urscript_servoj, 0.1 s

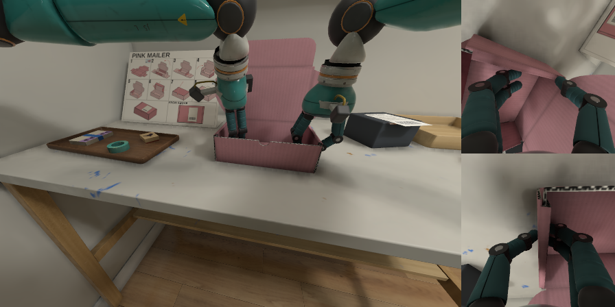R joints 97 48 -78 93 79 -77 -23, 549 -99 826, 14 1 -99, -1 100 1, 3, tips 0 -6 143, 12 14 145, -12 14 145. L joints 89 46 -67 105 -132 89 101, 576 97 863, 51 8 -86, 77 39 50, 54, tips 0 37 146, 12 -34 146, -12 -34 147. Torso joints 426. Base. Head 12 28. Camera 190 19 988, 87 18 -47, 21 -98 0
servoj([1.6945, 0.8384, -1.3610, 1.6146, 1.3712, -1.3461, -0.4068]) # right
rq_move(249) # right
set_thumb([0.000, -0.006, 0.143]) # right
set_index([0.012, 0.014, 0.145]) # right
set_middle([-0.012, 0.014, 0.145]) # right
servoj([1.5516, 0.8007, -1.1644, 1.8296, -2.3039, 1.5486, 1.7710]) # left
rq_move(146) # left
set_thumb([0.000, 0.037, 0.146]) # left
set_index([0.012, -0.034, 0.146]) # left
set_middle([-0.012, -0.034, 0.147]) # left
set_torso([0.426])
set_base([0.000, 0.000, 0.0000])
set_head([0.2102, 0.4866])

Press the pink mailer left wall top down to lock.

servoj([1.6917, 0.8510, -1.3555, 1.6279, 1.3687, -1.3364, -0.4137]) # right
rq_move(255) # right
set_thumb([0.000, 0.005, 0.137]) # right
set_index([0.012, 0.001, 0.139]) # right
set_middle([-0.012, 0.004, 0.141]) # right
servoj([1.5433, 0.8048, -1.1636, 1.8127, -2.2838, 1.5235, 1.7398]) # left
rq_move(177) # left
set_thumb([0.000, 0.032, 0.146]) # left
set_middle([-0.012, -0.034, 0.146]) # left
set_base([0.000, 0.000, -0.0001])
